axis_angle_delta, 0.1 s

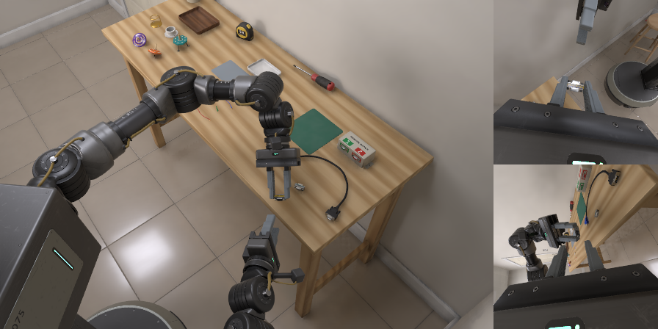R 551 264 163, 12 96 -26, 23 -28 -93, 34. L 560 373 141, 11 -78 -61, -97 6 -25, 30. Camera 606 -215 1049, -13 59 -79, 99 13 -6

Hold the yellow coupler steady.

right position: 0.3 2.2 -0.6; gripper: 3.0
left position: 0.0 0.0 0.0; rotation: 0.23 -0.06 0.97 0.1; gripper: 0.1
